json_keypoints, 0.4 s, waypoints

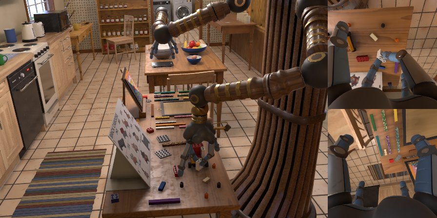R 259 -852 1074, 0 0 -100, 98 18 0, 195, tips 0 -110 179, 109 0 179, 0 109 179, -109 0 179. L 598 243 895, 0 0 -100, -36 93 0, 10, tips 0 15 179, 121 0 175, 0 -15 178, -116 0 177. Base. Camera 1150 1199 1598, -36 -85 -39, -91 41 -4
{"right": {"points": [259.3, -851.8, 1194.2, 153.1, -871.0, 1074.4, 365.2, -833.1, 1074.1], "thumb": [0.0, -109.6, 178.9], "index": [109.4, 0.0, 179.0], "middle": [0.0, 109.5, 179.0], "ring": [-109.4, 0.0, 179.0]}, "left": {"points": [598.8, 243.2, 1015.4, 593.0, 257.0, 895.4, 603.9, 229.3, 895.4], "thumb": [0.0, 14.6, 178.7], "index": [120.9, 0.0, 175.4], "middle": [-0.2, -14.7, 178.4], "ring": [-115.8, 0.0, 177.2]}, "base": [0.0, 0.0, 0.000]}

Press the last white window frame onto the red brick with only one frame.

{"right": {"middle": [0.0, 109.4, 179.0]}, "left": {"points": [589.4, 216.0, 1020.5, 590.3, 225.7, 900.5, 589.0, 205.7, 900.6], "thumb": [0.0, 1.6, 171.1], "index": [121.3, 0.0, 175.2], "middle": [-0.2, 3.3, 167.7], "ring": [-115.5, 0.0, 177.3]}, "base": [-0.1, -0.1, 0.000]}
